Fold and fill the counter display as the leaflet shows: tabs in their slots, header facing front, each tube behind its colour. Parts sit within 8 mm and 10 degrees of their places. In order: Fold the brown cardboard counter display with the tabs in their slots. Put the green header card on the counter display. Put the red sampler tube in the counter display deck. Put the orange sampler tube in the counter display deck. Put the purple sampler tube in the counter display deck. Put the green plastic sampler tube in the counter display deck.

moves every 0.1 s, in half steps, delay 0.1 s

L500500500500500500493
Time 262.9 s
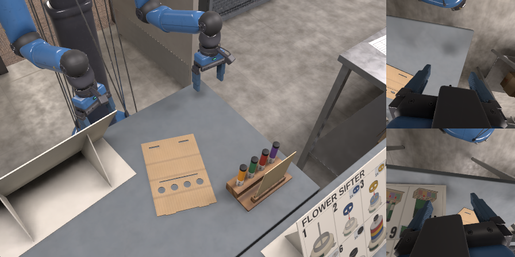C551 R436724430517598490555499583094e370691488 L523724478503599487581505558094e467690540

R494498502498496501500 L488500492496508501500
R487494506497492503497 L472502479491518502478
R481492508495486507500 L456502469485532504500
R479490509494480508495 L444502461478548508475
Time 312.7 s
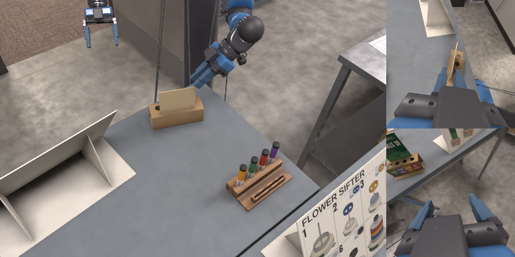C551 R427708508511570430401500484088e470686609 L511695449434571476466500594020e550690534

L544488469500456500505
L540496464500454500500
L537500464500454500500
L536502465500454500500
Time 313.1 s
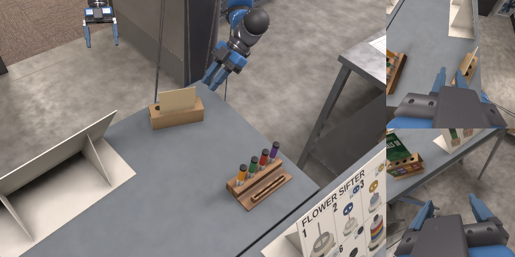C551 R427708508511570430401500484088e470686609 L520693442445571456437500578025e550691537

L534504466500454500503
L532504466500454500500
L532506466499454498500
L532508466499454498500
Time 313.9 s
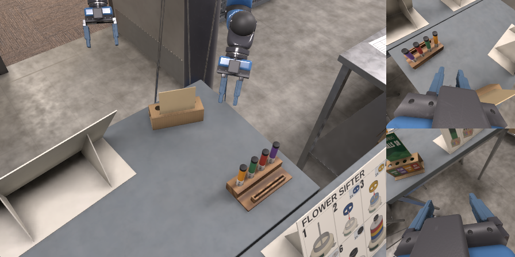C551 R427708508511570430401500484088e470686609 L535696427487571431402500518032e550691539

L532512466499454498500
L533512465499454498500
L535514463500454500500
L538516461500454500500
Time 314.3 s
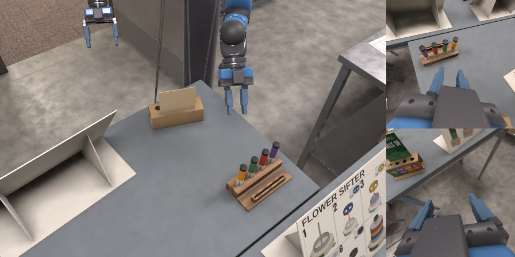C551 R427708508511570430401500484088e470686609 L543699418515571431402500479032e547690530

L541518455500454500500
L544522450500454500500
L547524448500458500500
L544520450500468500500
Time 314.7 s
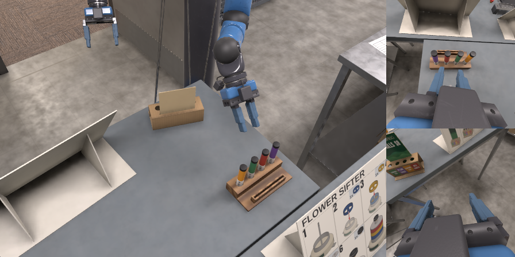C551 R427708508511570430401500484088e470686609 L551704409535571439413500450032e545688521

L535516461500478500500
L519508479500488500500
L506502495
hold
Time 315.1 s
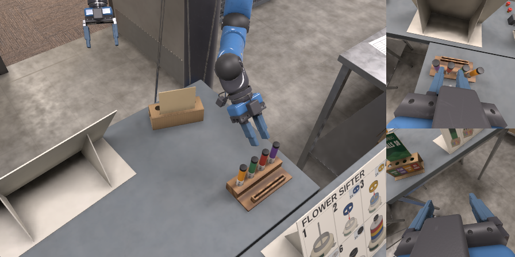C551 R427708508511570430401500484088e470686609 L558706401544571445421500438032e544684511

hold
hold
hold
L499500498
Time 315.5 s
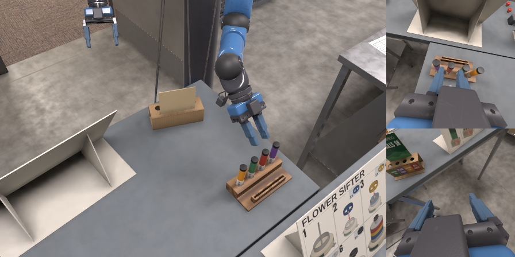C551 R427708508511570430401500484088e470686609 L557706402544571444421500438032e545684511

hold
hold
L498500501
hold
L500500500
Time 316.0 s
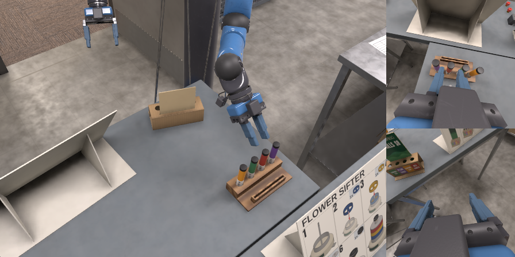C551 R427708508511570430401500484088e470686609 L557707402543571444421500438032e544684511

L506510492
L519528479
L525538471500502500500
L523536471
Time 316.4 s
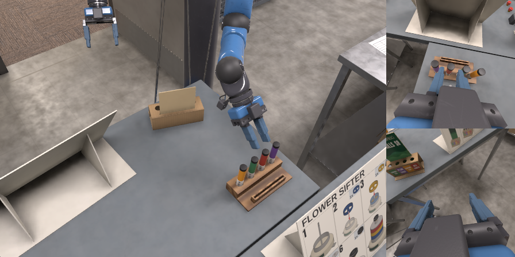C551 R427708508511570430401500484088e470686609 L559710399544571444421500438032e545684510

L516524479
L506510492
hold
hold
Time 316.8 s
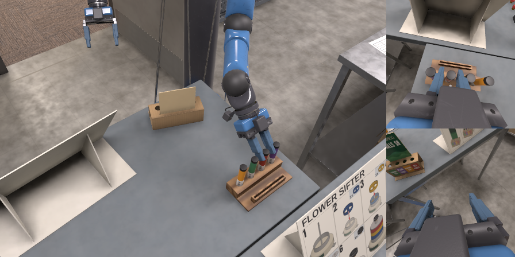C551 R427708508511570430401500484088e470686609 L563715395543571444421500439032e546683507

L501498502500500500495
hold
hold
hold
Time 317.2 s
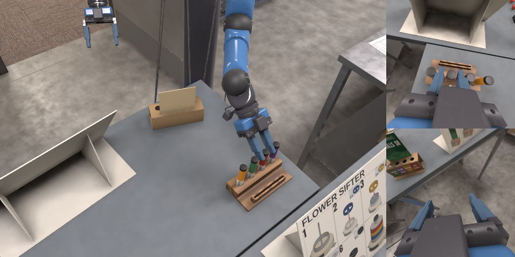C551 R427708508511570430401500484088e470686609 L563715395543571444421500439027e546683507

L500500500500500500495
hold
L500498500500500500495
hold
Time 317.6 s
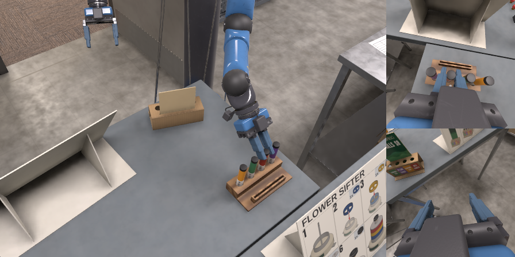C551 R427708508511570430401500484088e470686609 L563715395543571444421500439022e546683507

L500500500500500500495
hold
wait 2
L498488501
L500474500
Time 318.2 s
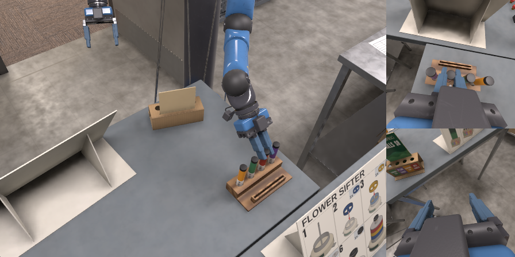C551 R427708508511570430401500484088e470686609 L563714395543571444421500439019e546683507

L500456500
L500442503
L495438512
L489442525500502500500
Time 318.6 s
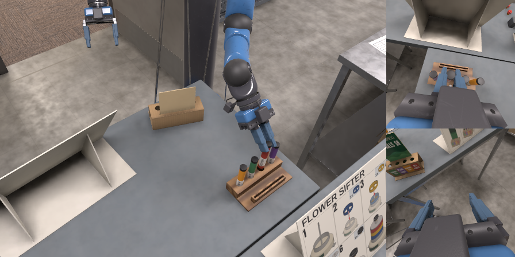C551 R427708508511570430401500484088e470686609 L562704396543571444421500439019e546682506

L478450549500506500500
L468458571500506500500
L459470586500508500500
L455478590502508499500
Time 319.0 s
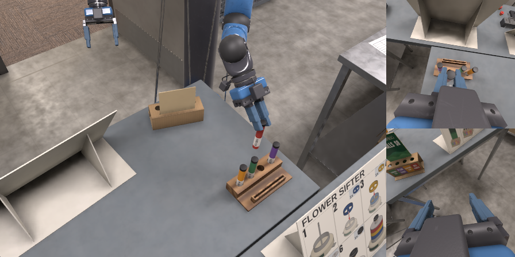C551 R427708508511570430401500484088e470686609 L555694410540571442417500444019e545686516

L452484592502510499500
L448490590500512500500
L445492587500512500500
L442492587500510500500
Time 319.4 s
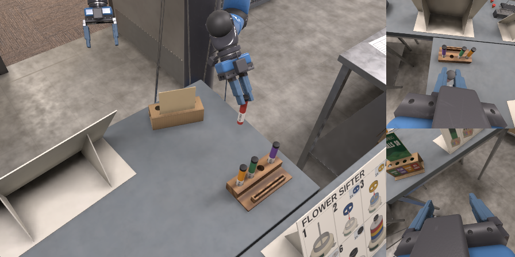C551 R427708508511570430401500484088e470686609 L545691428535571439413500450019e545689528

L437492584500512500500
L432492580500512500500
L425490575503512500500
L420490566503512500500
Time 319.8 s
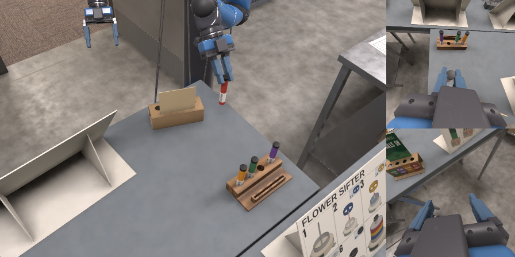C551 R427708508511570430401500484088e470686609 L529688448529571436409500459019e548691541

L411492556500512500500
L404494544500510500500
L398496525500510500500
L394500507501510502500
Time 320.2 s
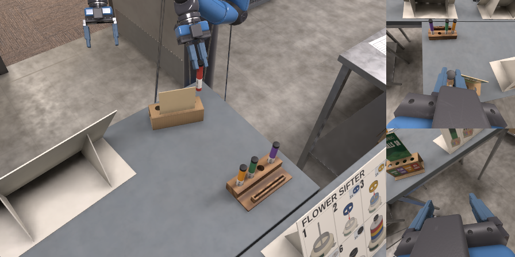C551 R427708508511570430401500484088e470686609 L509686457524570433406500466019e544691539

L395508486501510502500
L398516471500508500500
L411526462500506500500
L428538464501506502500
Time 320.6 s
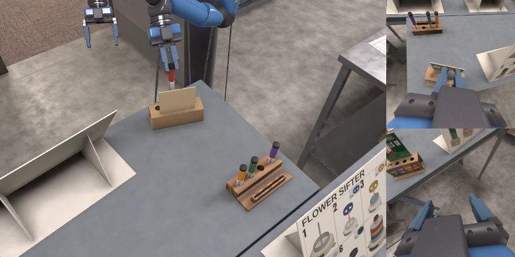C551 R427708508511570430401500484088e470686609 L489689453521571432404501471019e535689533

L454544473500506503500
L477542485498504501500
L492526494
hold
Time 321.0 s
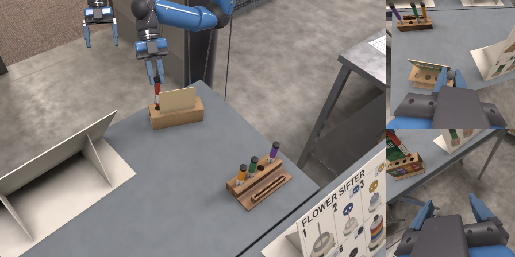C551 R427708508511570430401500484088e470686609 L481698448519571432404500474019e530688530

hold
hold
L498508501502500499500
L498514501
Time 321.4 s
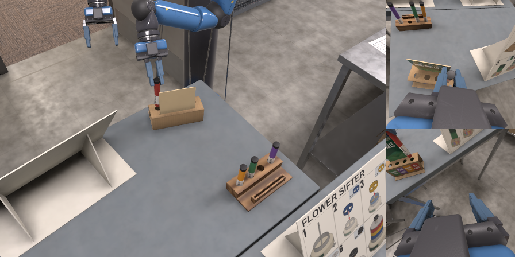C551 R427708508511570430401500484088e470686609 L480699448519571432403501474019e530688530

L498518501
L498522501
L500532500500502500500
L500544500
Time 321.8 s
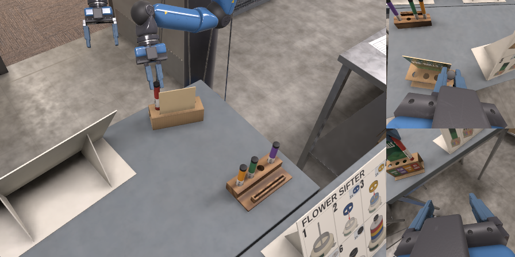C551 R427708508511570430401500484088e470686609 L480704449519571432403501474019e531688531

L500548500
L500546500
L500538500
L501526502
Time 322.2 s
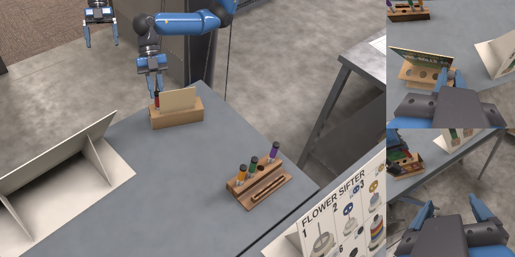C551 R427708508511570430401500484088e470686609 L480713448519571432403501475019e533689533

L501516502
L500508500500500500510
L500504500500500500508
hold
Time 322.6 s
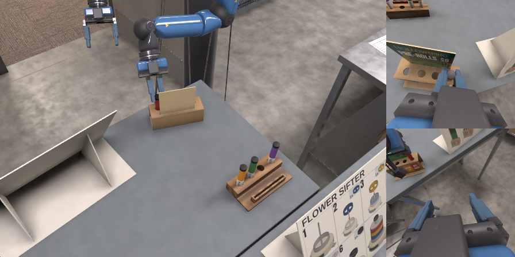C551 R427708508511570430401500484088e470686609 L480716448518571432403501475026e534689533

hold
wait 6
L500498500
hold
hold
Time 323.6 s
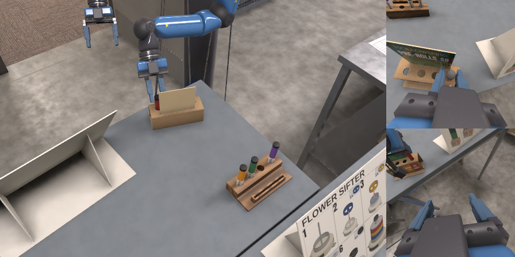C551 R427708508511570430401500484088e470686609 L480716448518571432403501475027e534689533

hold
L498490510
L495482519
L493472526
L493464532
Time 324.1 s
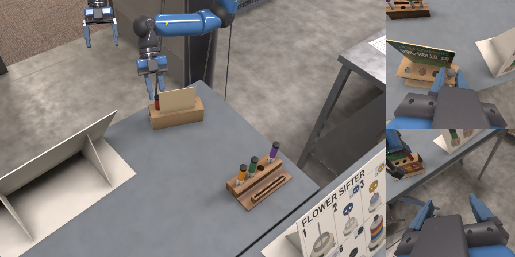C551 R427708508511570430401500484088e470686609 L480714451518571432403501475027e534689534

L499456530500498500500
L508450519500496500500
L524442498500494500500
L542440475500492500503
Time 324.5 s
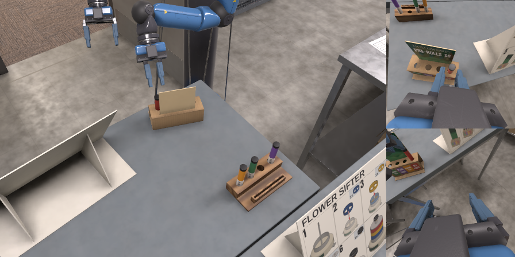C551 R427708508511570430401500484088e470686609 L480703456519571432404501473027e533689534

L557450453500488500500
L564464436500486500500
L568480425500486500500
L567494418500486500504
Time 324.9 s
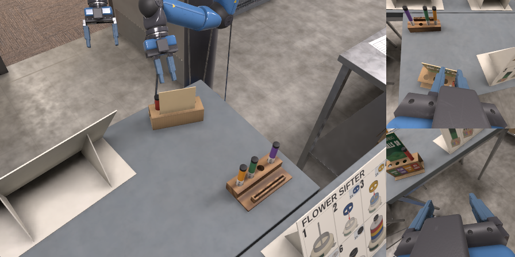C551 R427708508511570430401500484088e470686609 L491694447524571434406500466027e533688530

L567504418499484498500
L567510418499484498505
L566514419499486498500
L566518419500486500500
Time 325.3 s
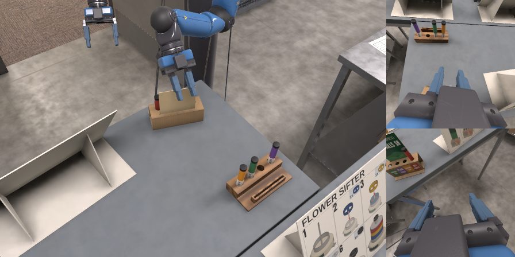C551 R427708508511570430401500484088e470686609 L508695427533571438411501454032e533686520

L566522419498486501500
L564522421498486501500
L565524422499488498500
L565526422499490498500
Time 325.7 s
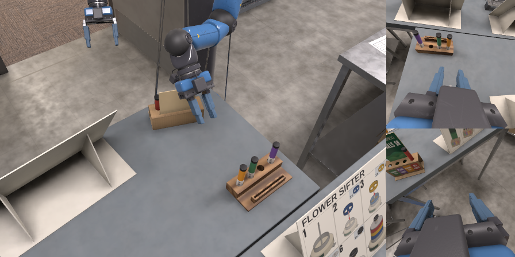C551 R427708508511570430401500484088e470686609 L521699411538571441416500446032e533684513

L563526422498492501500
L560524425498494501500
L549520441500496500500
L535514458500498500500
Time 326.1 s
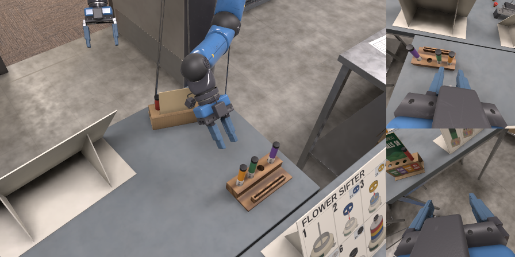C551 R427708508511570430401500484088e470686609 L537705393543571444420501440032e536678499

L516508479
L503502495
hold
hold
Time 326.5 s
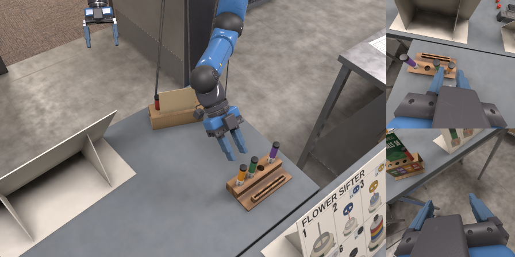C551 R427708508511570430401500484088e470686609 L540706388543571444421500439032e537677497

hold
hold
L499500498
hold
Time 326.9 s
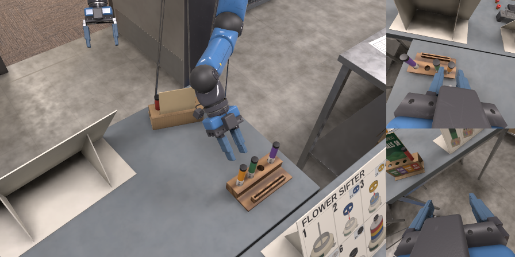C551 R427708508511570430401500484088e470686609 L540706389543571444421500439032e537677497

hold
hold
L511518485500498500500
L523536471498498501500
L526540468
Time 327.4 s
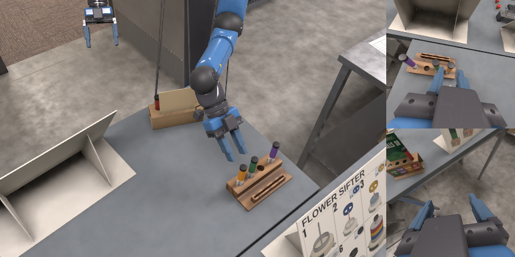C551 R427708508511570430401500484088e470686609 L541708387543571444421500439032e537676496

L521534472
L511518485
L503504497
hold
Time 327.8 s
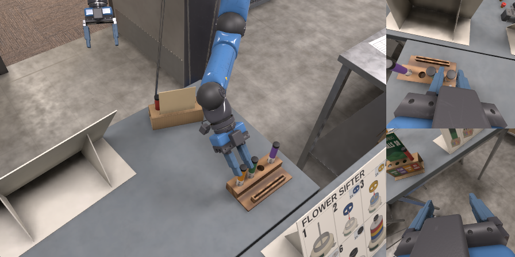C551 R427708508511570430401500484088e470686609 L545715381543571444421500439032e538674492

L500498503500500500495
hold
hold
hold
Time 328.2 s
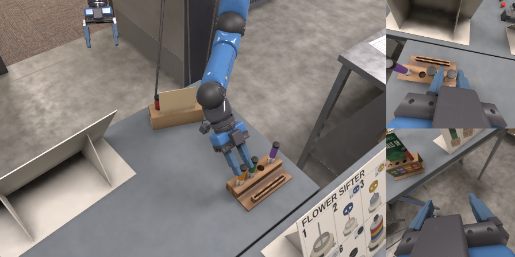C551 R427708508511570430401500484088e470686609 L545715382543571444421500439027e538674493

L500500500500500500495
hold
L500498500500500500495
hold
